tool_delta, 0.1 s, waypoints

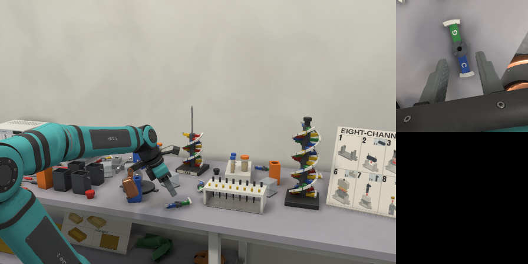R -100 519 1183, 40 90 17, 34 2 -94, 37. Base. Camera 590, 0 25 97, 100 1 0

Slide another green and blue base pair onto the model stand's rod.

R498496503502504492500 B500500500
